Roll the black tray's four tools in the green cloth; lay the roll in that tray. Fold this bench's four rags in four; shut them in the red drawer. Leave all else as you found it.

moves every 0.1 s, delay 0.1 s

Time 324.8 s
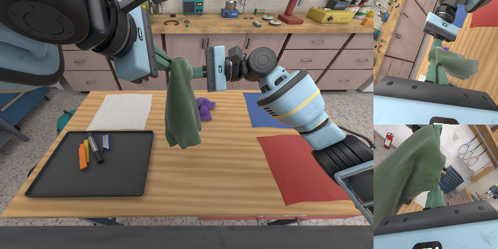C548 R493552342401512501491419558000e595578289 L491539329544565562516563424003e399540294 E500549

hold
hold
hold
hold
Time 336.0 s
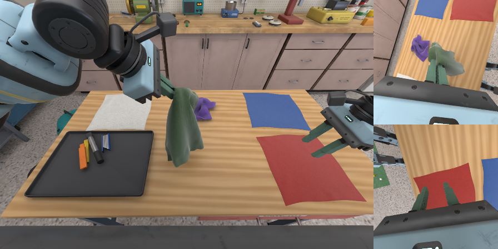C548 R586588303470595500500500600039e645549240 L493555324547580537509538408003e399546294 E500549

hold
hold
hold
hold
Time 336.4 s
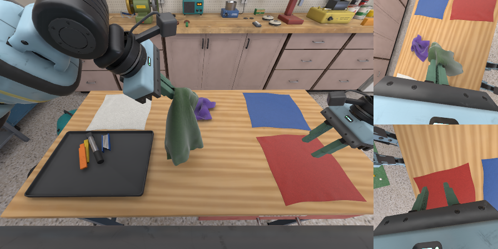C548 R586588303470595500500500600039e645549240 L493555324547580537509538408003e399546294 E500549

hold
hold
hold
hold
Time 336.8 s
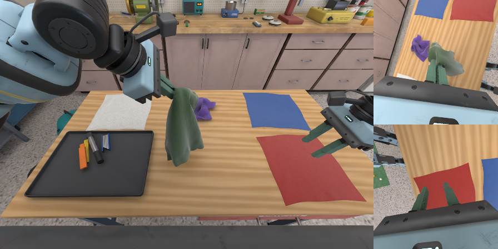C548 R586588303470595500500500600039e645549240 L493555324547580537509538408003e399546294 E500549

hold
hold
hold
hold
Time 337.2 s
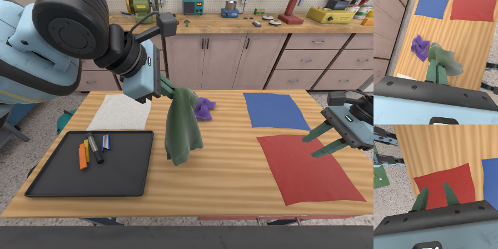C548 R586588303470595500500500600039e645549240 L493555324547580537509538408003e399546294 E500549

hold
hold
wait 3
L501506500498500500500
L503512500497501500500
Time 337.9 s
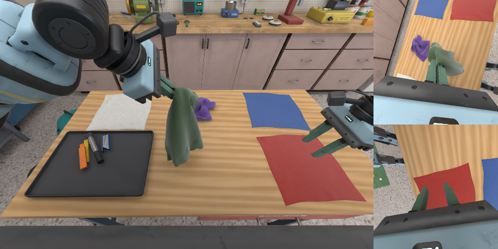C548 R586588303470595500500500600039e645549240 L493555324547580537509538408003e399547294 E500549

L505517500495501500500
L506519500495501500500
L508521500495501500500
L510521500495501500500
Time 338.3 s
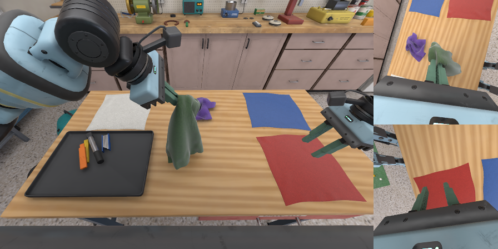C548 R586588303470595500500500600039e645549240 L495563324547583530507531405003e401551295 E500549

L513519501495501500500
L516518501496501500500
L519518501497501500500
L521519502497501500500
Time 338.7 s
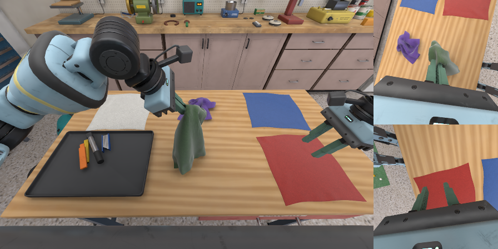C548 R586588303470595500500500600039e645549240 L501571324548585524506524403003e407555297 E500549

L522519502496501500500e517506506
L522518502496501500500
L521518501497501500500
L520518501498501500500
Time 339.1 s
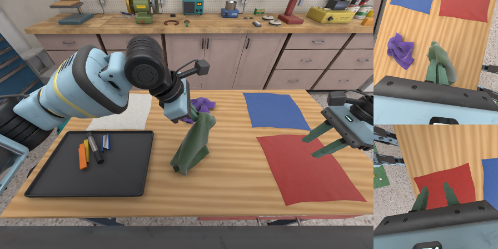C548 R586588303470595500500500600039e645549240 L512580325548586518504519402003e415558299 E500549

L520519501497501500500
L519518501497501500500
L519518501497500500500
L520519501497500500500
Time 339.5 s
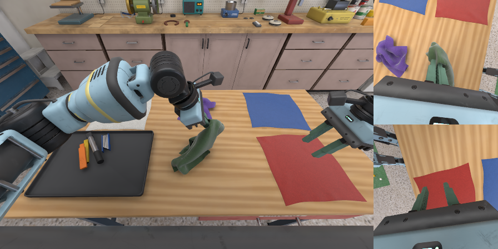C548 R586588303470595500500500600039e645549240 L519587326548587514503515401003e422562300 E500549

L521518501497501499500
L520518501
L519518501498500500500
L519518501
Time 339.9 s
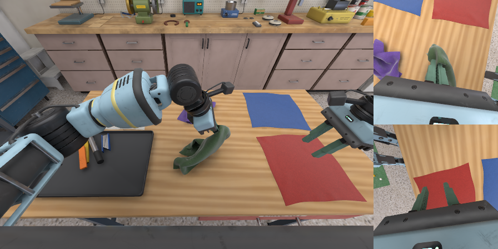C548 R586588303470595500500500600039e645549240 L528596326548587511502511401003e430566300 E500549

L518517500499500500500
L518517499
L518518500
L519519500
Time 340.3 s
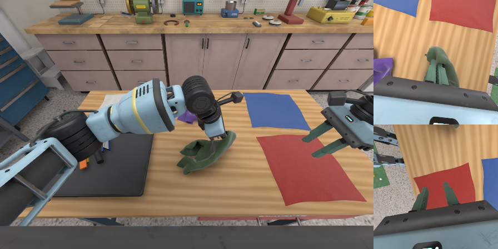C548 R586588303470595500500500600039e645549240 L536603326548587509502510400003e438570299 E500549

L519519500
L519518500
L517517500
L515515500
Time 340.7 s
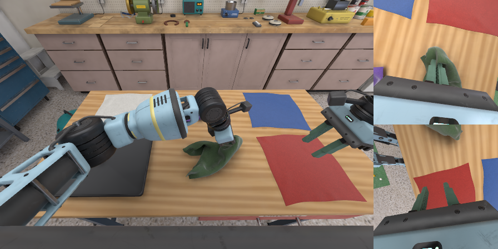C548 R586588303470595500500500600039e645549240 L545612326548587509502510400003e445573298 E500549

L512512500e512501498
L509508500
L504504500
L501502499
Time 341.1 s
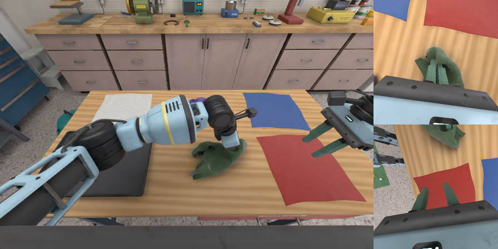C548 R586588303470595500500500600039e645549240 L549616326548587510502510401003e449574297 E500549

L500500500
hold
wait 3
L500500500500501500510
R500500501 L500500500500501500508
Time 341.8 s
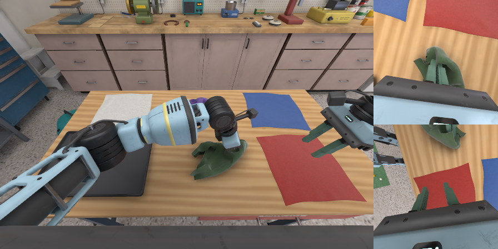C548 R586588303470595500500500600039e645549240 L549616326548587510502510401003e449574297 E500549

hold
R500499502 L499499500499500500507
R500499502
R500500502 L499500500500500500512
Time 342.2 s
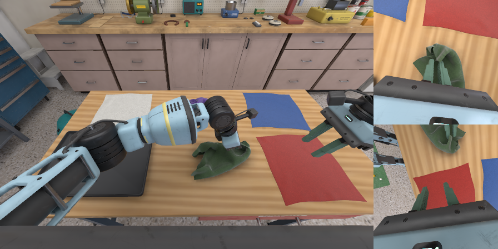C548 R586587304470595500500500600039e645549241 L549616326548587508501509400018e449574297 E500549

R500500503 L499499500
R499501505 L498496500499500501506
R496502509 L495486500498500503500
R493504513 L491478499498500504504
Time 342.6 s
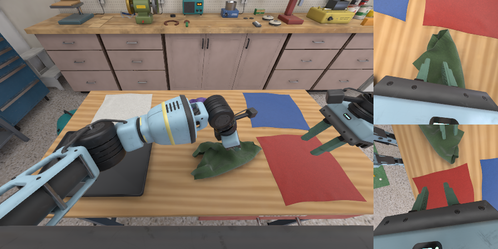C548 R586588306470595500500500600039e644550243 L548615326547588508501508400030e449572298 E500549

R491505516e493504519 L488473498498500505500
R489505517 L485474498497500506500
R490505516 L483480497497501506500
R490506515 L481488496498501506503
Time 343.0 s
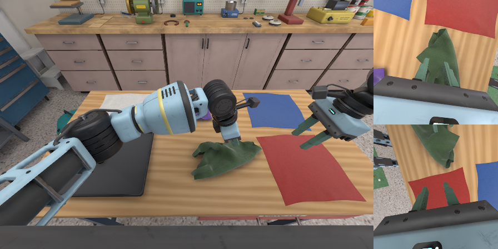C548 R582590313470595500500500600039e641553251 L542604325540591505501505400034e447565300 E500549

R490505515500500499500 L478493494499500505500
R490505515 L473495493499500505500
R489505515500500498500 L468496491498500506500
R489506516 L466496489498500506500e475494502
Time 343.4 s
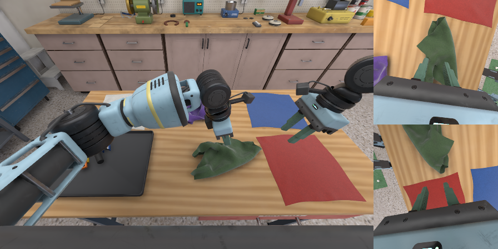C548 R578592319471596500500501600039e637555259 L532601323533594503500503400037e440564301 E500549

R488506516500501498500 L463496488499500506500e471494501
R489506515500501497500 L461497488499501506503e470496499
R489505514500500497500 L461497487498501505500e470497497
R489505513500500498500 L462497487499500505500
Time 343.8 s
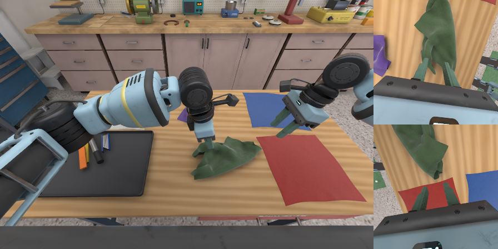C548 R572595326475597499501501600039e632557266 L514599317524597501499501400040e427562301 E500549

R490505513500500498500 L464498488499500505500
R491505512501500497500 L465498488499500505500
R492504510 L468499489499500504500
R493503508500500498500 L472499490499500503500
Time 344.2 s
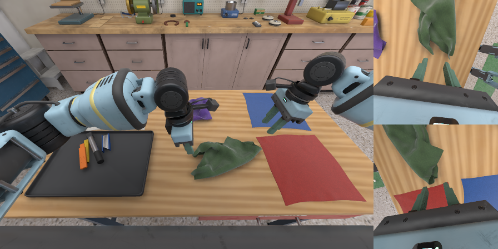C548 R568597331479598500501500600039e627559272 L499598312518598500499500400040e415561299 E500549

R495503506 L478499492499500503500
R496503505500500499500 L484499495
L491500497
L497500499500500501500
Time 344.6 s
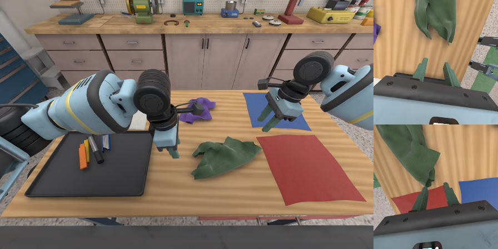C548 R567598334480598500501500600039e625559275 L492598309516599500499500400040e409561297 E500549

hold
L501500500
hold
R498500501499503499500 L501501499499499500500
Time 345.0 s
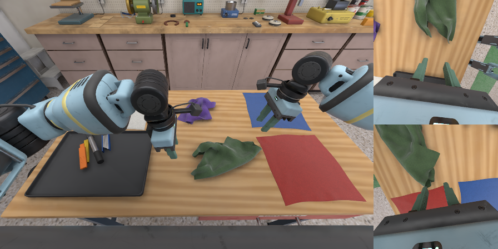C548 R567598334480598500501500600039e625559275 L491598309515599500499500400040e409560297 E500549

R497501501499506498500 L503502498499498501500
R496503501499508497500 L504503497500497502500
R495503501498510497500 L505503497500496502497
R493503501498512497500 L506503496500495502500
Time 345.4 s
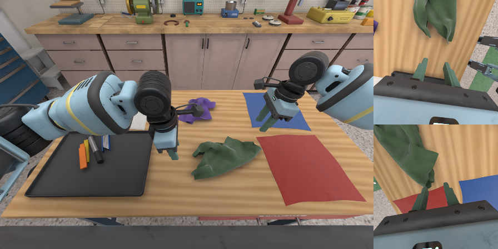C548 R565599334483599500510502599039e623560276 L493599308513599499503499400040e411561298 E500549

R493504501498514497500 L506504496499495503500
R493505501498515496500 L506505496499494503500
R492505501498516496500e493498507 L507505496500494503500
R491505501499517496500 L507505495500494503500
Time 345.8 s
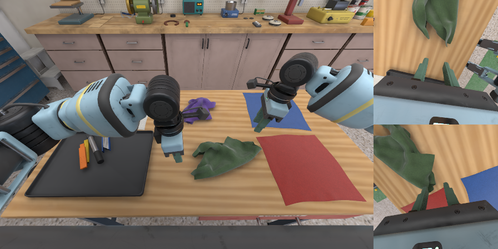C548 R562601334489599500534504594039e620560279 L496601306508600500512499401037e416561299 E500549

R492505501499517496500 L507505495500494503500
R491507501498518496500 L508506495499494503500
R491506502499519496500 L508506495499494503497
R491506501499518496500 L508506495500494502500
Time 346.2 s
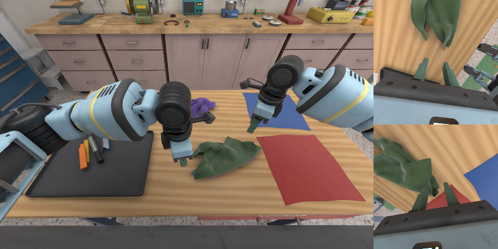C548 R558603335494600500555503583039e616561283 L499603304504600499520498402037e421562300 E500549

R491506500499518497500 L507507496500494502500
R491507501500518497500 L507507496500494502500
R492507501500518498500 L507506496500495502500
R492506501500518498500 L507506497500496501500
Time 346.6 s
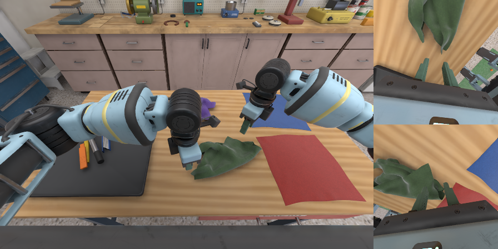C548 R555606335499600500576501565039e612563285 L502606303501600500529499404034e426563300 E500549

R493505501500517499500 L506506498500496501500
R492506500500516499500 L505506498500496500500
R493507500500515500500 L505506498500497500500
R493507500500516500500 L505507498500498500500
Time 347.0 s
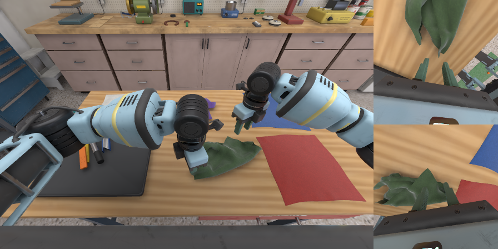C548 R551608336500600500590500544039e610565286 L504608302500600500534500406034e428565300 E500549

R493508501500517500500e495503503 L506508498500497500500
R492508501500517500500e495502503 L505508499500497500500e504501501
R493508501501517500500 L505508499500498500500
R494507500501516500500 L504507499500498500500
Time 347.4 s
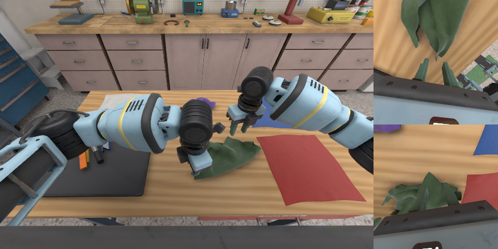C548 R548611336500600499598500520039e608566287 L506611301500600500538500408034e430566300 E500549

R495507500500513500500 L504507499
R495505500500510500500 L503505500500499500500
R496504500500508500500 L502504500
hold
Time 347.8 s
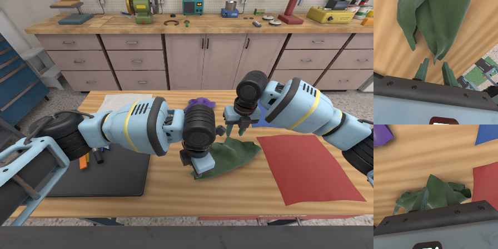C548 R546614336500600500600500501039e606568288 L508614301500600500540500408034e432567300 E500549

R500501500
R500500500500500500500
hold
R500500500
R500502500 L500502500
R501505500500500500503 L500505499
